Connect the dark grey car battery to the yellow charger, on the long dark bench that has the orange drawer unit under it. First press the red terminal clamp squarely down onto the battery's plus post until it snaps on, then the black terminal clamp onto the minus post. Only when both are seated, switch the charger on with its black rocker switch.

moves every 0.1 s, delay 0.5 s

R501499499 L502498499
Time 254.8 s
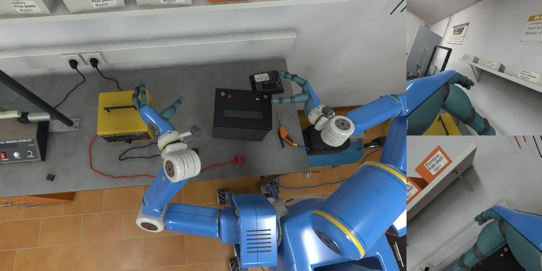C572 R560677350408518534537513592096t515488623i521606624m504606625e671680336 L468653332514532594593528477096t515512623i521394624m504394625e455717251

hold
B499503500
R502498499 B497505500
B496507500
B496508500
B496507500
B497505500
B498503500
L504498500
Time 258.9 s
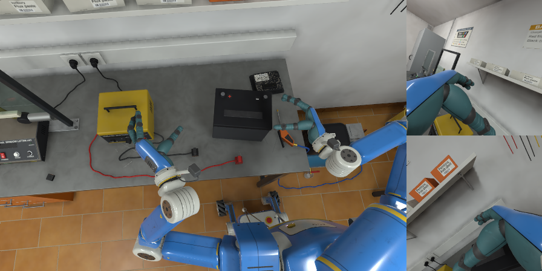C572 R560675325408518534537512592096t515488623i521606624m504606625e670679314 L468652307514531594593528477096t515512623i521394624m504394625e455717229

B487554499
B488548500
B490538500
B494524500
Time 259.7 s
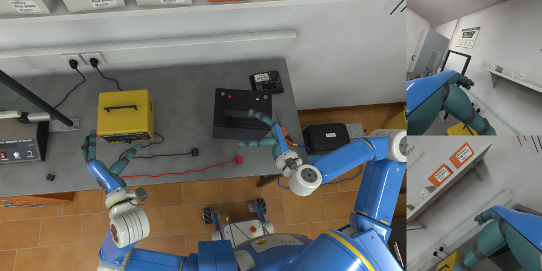C572 R528676313408519534537512592096t515488623i521606624m504606625e641679300 L436654296514532594594527477096t515512623i521394624m504394625e426717216

hold
hold
hold
hold
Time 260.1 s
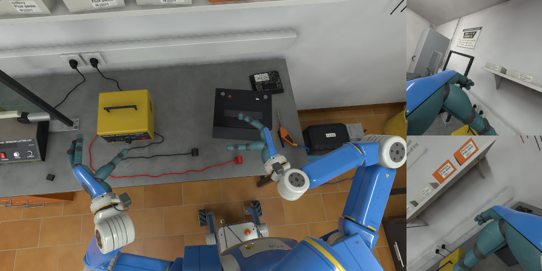C572 R524677312408519535537513592096t515488623i521606624m504606625e637680297 L432653294514532594593527477096t515512623i521394624m504394625e420716213

hold
hold
hold
R501497499 L501497499
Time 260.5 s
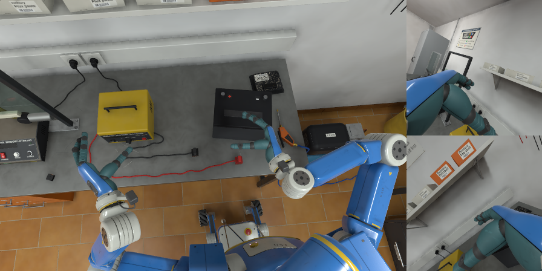C572 R526677312408518534537513592096t515488623i521606624m504606625e636680298 L434653294514532594593528477096t515512623i521394624m504394625e420717213

R500493499e499494501 L500493499e500495500
R500486499e499488500 L500486499e500488500
R501480498e500482500 L502480498e500482500
R502475498e500479500 L502475498e500477501
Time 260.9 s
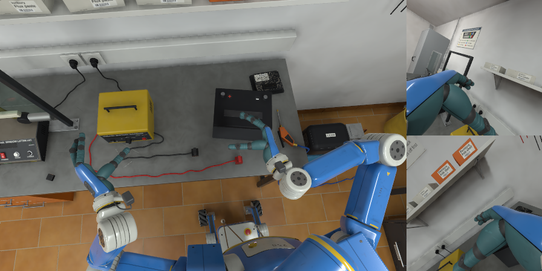C572 R525677312408519535537513592096t515488623i521606624m504606625e635679298 L433653294514532594593528477096t515512623i521394624m504394625e420717213

R503473499e500477500 L502472498e500474501
R502474499e500477500 L502474499e500476500
R501475499e500477500 L502475499e500476500
R501477499e499479500 L502477499e500479500
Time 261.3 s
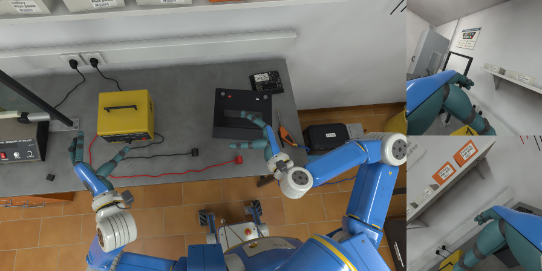C572 R525674312408519535537513592096t515488623i521606624m504606625e635677298 L432650294514532594593528477096t515512623i521394624m504394625e420714213

R501479499e500480500 L502478499e500480500
R502480498e500481500 L502479499e500481500
R502479499e500481500 L501478499e500481500
R502478499e500480500 L501477499e500480501
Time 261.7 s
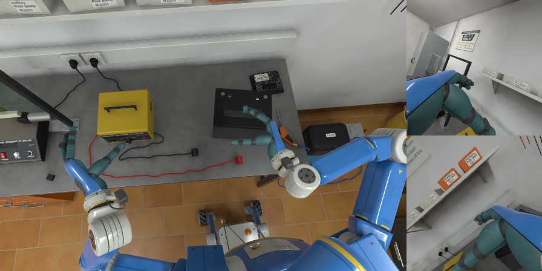C572 R525664312408519535537513592096t515488623i521606624m504606625e635667297 L433640294514532594593528477096t515512623i521394624m504394625e420704213

R502479499e499481501 L502479498e500481500
R502478499e499479501 L502478498e500480500
R501476499e499478500 L502476499e500478500
R501477499e499478500 L502476499e500478500
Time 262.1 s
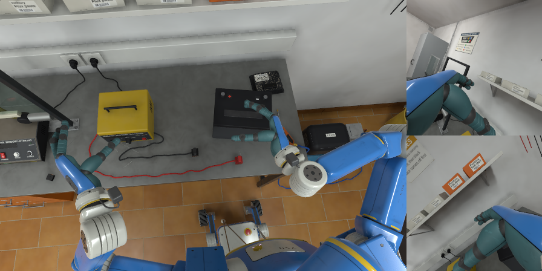C572 R525655312408519534537513592096t515488623i521606624m504606625e635658297 L433631294514532594593528477096t515512623i521394624m504394625e420695213

R502479498e500480501 L502479499e500481500
R502482498e500482501 L501482499e501485500
R501487499e500487501 L501487499e501489499
hold
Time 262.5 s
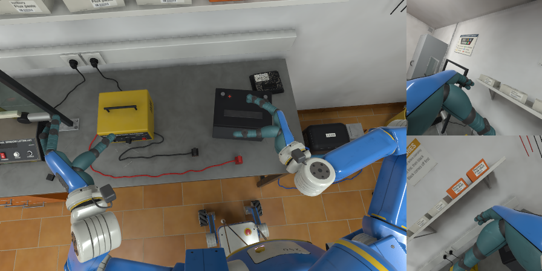C572 R525646312408519535537513592096t515488623i521606624m504606625e635650297 L433623294514532594593528477096t515512623i521394624m504394625e420687213

hold
L502498499
R502498499
hold
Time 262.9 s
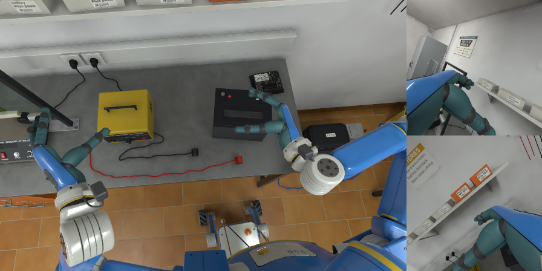C572 R525638312408519534537513592096t515488623i521606624m504606625e635641298 L433614294514532594593528477096t515512623i521394624m504394625e420678213

hold
Lm500502500
Li498500500m500519499
Li496500500m500544485
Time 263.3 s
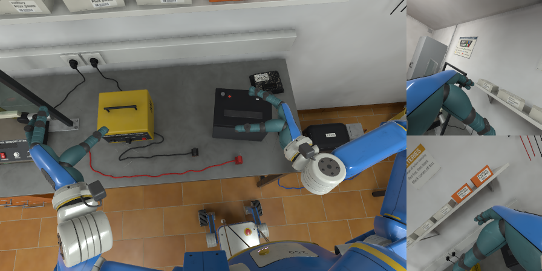C572 R525637312408519534537513592096t515488623i521606624m504606625e635640298 L433613294514532594593528477096t515512623i521394624m504394625e420677213

Li495500500m501554462
Lm502540457
Li498500500m502517470
Lm501504488
Lm500501494
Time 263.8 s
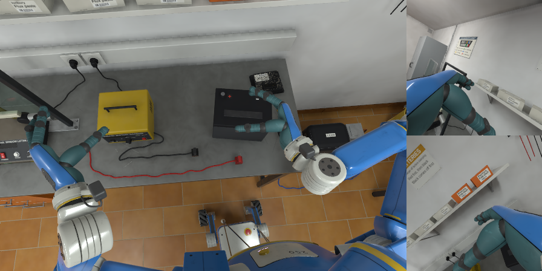C572 R525637312408518534537513592096t515488623i521606624m504606625e635640298 L433613294514532594593528477096t515512623i521394624m504396625e420677213

Lt500499500i500501500m500500495
L506505502499502501500t500488501i500511501
L512517507497506501500t500487501i500513501
L519529511495510502500t500486501i500515501
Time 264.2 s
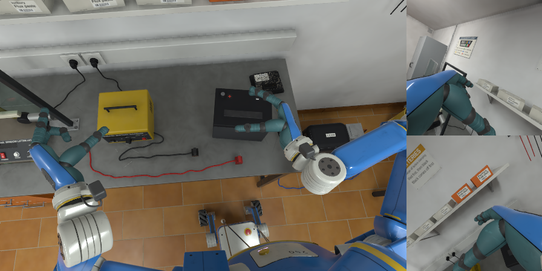C572 R525637312408519535537513592096t515488623i521606624m504606625e635640298 L433613294514532594593528477071t515512623i516396624m505455585e420677213

L525537513494513503500t500487500i500514500
L529541514493515503500t500487500i500512500
L531541513493515503500i500508500
L531540511493514503500t502473496i502526496m500500497
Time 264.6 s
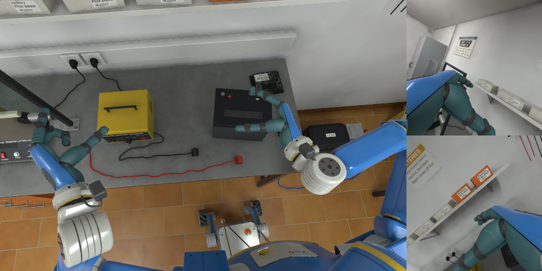C572 R525637312408519535537513592096t515488623i521606624m504606625e635640298 L433614295515532593593528476065t515508624i516399625m506457575e420678213

L531540510493514503500t500493499i500509499m500500499
L531541510493514503500t499504500i499494500m500500501
L532541510493515503500
L532541510493515503500i499491501e507515494
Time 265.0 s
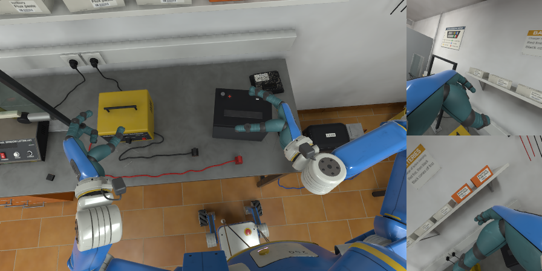C572 R525637312408519535537513592096t515488623i521606624m504606625e635640298 L441627299527539588587528461041t515493624i516416625m506457574e423688213

L533541509493514503500e506512495
L534541508493514503500
L534540508493514503500
L534541508493514503500
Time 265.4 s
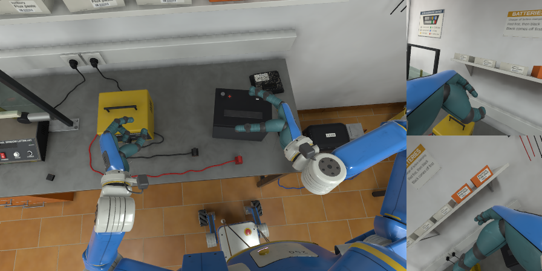C572 R525637312408519535537513592096t515488623i521606624m504606625e635640298 L456648305544551574574526438020t516479623i516429624m506457573e426698212

L534540507494514503500
L535540506494514503500
L535540506493514502500
L535540506493514503500
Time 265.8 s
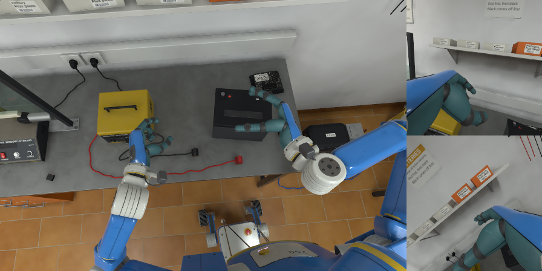C572 R525637312408519535537513592096t515488623i521606624m504606625e635640298 L470666308555559559559522422031t515485624i515421625m506456574e429703210

L535540506493514503500
L535539506494513503500
L535540505494513503500
L536540504494512502500
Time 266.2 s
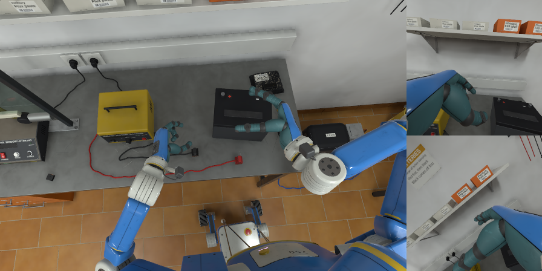C572 R525637312408519535537513592096t515488623i521606624m504606625e635639298 L484684311563567540540516410031t515485624i515421625m506456574e432708211

L536540503495510502500
L536539502497507502500
L536539500498505501500
L532534499498503501500
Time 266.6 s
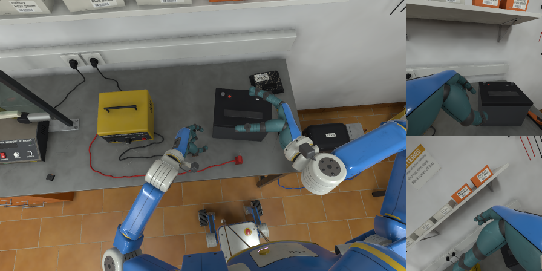C572 R525637312408519535537513592096t515488623i521606624m504606625e635639298 L499702313566572520521508403031t515485624i515421625m506456574e435711217

L526526498
L516516498500500500500
L507506498
hold
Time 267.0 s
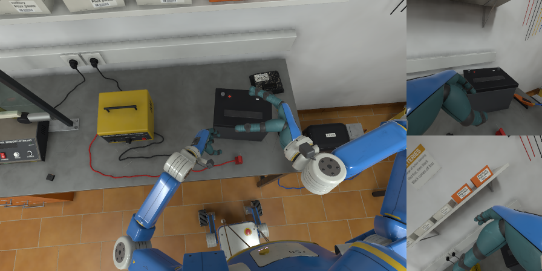C572 R525637312408519535537513592096t515488623i521606624m504606625e635639298 L513720315566575505506501400031t515485624i515421625m506456574e441716222

hold
hold
hold
L500498499
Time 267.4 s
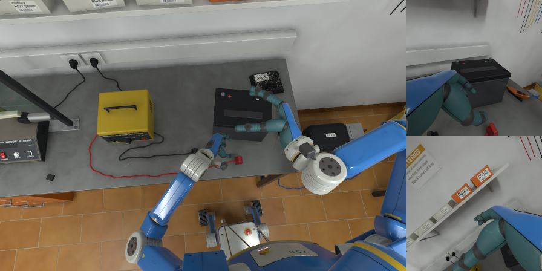C572 R525637312408518535537513592096t515488623i521606624m504606625e635639298 L524732314565576502503500400031t515485624i515421625m506456574e448722223

L500497499
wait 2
L500500498
L500510496500499500500
L500521494500498500500
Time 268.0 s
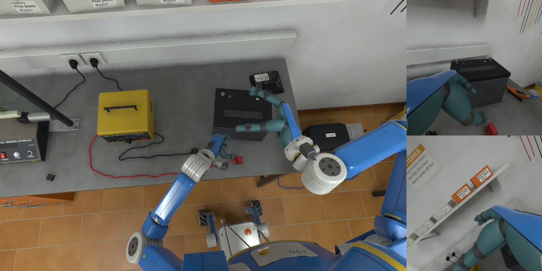C572 R525637312408518535537513592096t515488623i521606624m504606625e635639298 L525732314565576502503500400031t515485624i515421625m506456574e448723223

L500532493500498500500
L499539492501497500500
L499542491501497500500
L499539491500497500500
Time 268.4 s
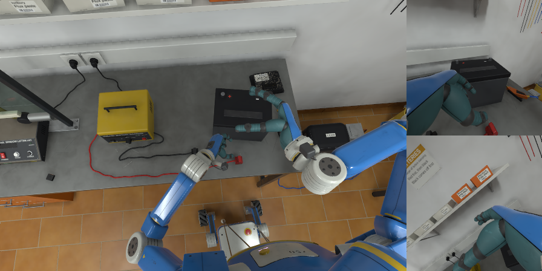C572 R525637312408518535537513592096t515488623i521606624m504606625e635639298 L524733314565576502504500400031t515485624i515421625m506456574e448723223

L500532492500497501500
L501524494
L500512497500499500500
hold
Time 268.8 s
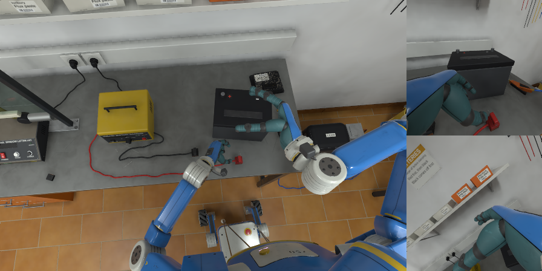C572 R525637312408518534537513592096t515488623i521606624m504606625e635639298 L524745312565576504506500400031t515485624i515421625m506456574e451726216

hold
hold
L512509501500501500500
L523520503500503500500
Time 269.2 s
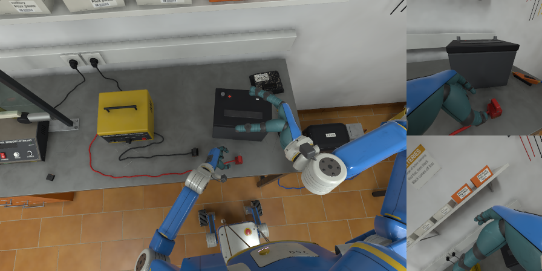C572 R525637312408518535537513592096t515488623i521606624m504606625e635639298 L524760309565576507510500401031t515485624i515421625m506456574e454730208

L529525504500504500500
L528525504500503500500
L522520503500502501500
L515512501501502500500
L507505499
